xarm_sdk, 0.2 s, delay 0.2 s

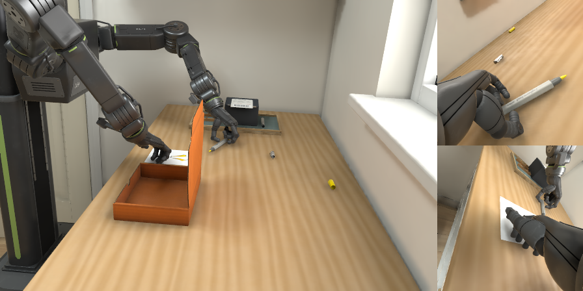R 388 -265 -1, 1 1 -100, 50 86 2, 0, tips 54 80 67, 19 67 89, 4 71 93, -11 66 89, -27 58 76. L 583 -60 1, -4 -26 -97, -93 35 -5, 15, tips 14 -20 90, 14 -59 92, 6 -37 62, -8 -35 54, -18 -32 49. Base. Camera 626 -1259 443, -5 94 -35, 100 7 5
right.set_servo_cartesian([388.2, -265.5, -1.1, 179.0, 0.2, 149.9])
right.set_gripper_position(0)
right.move_thumb(54.0, 80.5, 66.6)
right.move_index(19.5, 67.2, 88.6)
right.move_middle(4.1, 71.0, 93.1)
right.move_ring(-11.3, 65.8, 89.0)
right.move_little(-26.7, 57.7, 76.4)
left.set_servo_cartesian([582.6, -60.5, 1.5, -176.8, -14.7, -111.4])
left.set_gripper_position(156)
left.move_thumb(13.5, -20.2, 90.3)
left.move_index(14.1, -58.7, 91.5)
left.move_middle(5.6, -36.5, 62.2)
left.move_ring(-8.4, -34.8, 54.2)
left.move_little(-18.2, -32.2, 49.4)
base.move(0.0, 0.0, 0.0)

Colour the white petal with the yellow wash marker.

right.set_servo_cartesian([388.2, -265.8, -6.0, 179.9, -0.1, 149.9])
right.move_thumb(54.6, 80.4, 66.0)
right.move_index(19.5, 67.1, 88.6)
right.move_middle(4.0, 78.6, 97.3)
right.move_ring(-11.4, 65.7, 88.9)
right.move_little(-27.0, 57.3, 76.6)
left.set_servo_cartesian([577.5, -74.6, 2.2, -176.8, -7.6, -111.5])
left.set_gripper_position(158)
left.move_thumb(13.6, -19.3, 90.3)
left.move_middle(5.7, -36.5, 62.3)
left.move_ring(-8.3, -33.8, 55.4)
left.move_little(-18.0, -32.2, 49.8)
base.move(0.2, 0.1, 0.0)
